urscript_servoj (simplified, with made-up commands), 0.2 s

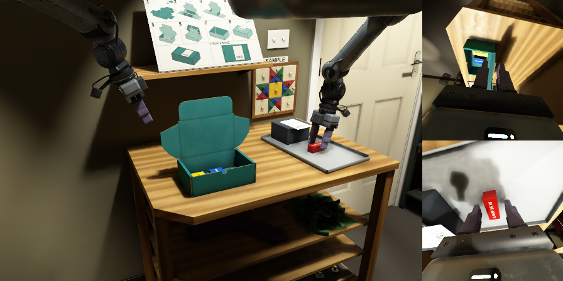R joints 62 47 -116 56 -37 20 14, 453 -434 836, -1 24 -97, -100 -7 0, 52. L joints 78 51 -101 97 -56 5 43, 473 216 1033, -1 -36 -93, 100 -2 0, 22. Torso joints 775. Base. Camera -427 384 1308, 86 -36 -37, -40 -92 -3
right: servoj([1.0784, 0.8172, -2.0231, 0.9745, -0.6415, 0.3576, 0.2387])
right: rq_move(114)
left: servoj([1.3528, 0.8932, -1.7597, 1.6867, -0.9765, 0.0950, 0.7437])
left: rq_move(195)
set_torso([0.775])
set_base([0.000, 0.000, 0.0000])

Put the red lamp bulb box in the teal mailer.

right: servoj([1.0546, 0.7941, -2.0188, 0.9422, -0.6263, 0.3601, 0.2397])
set_base([0.000, 0.000, -0.0005])
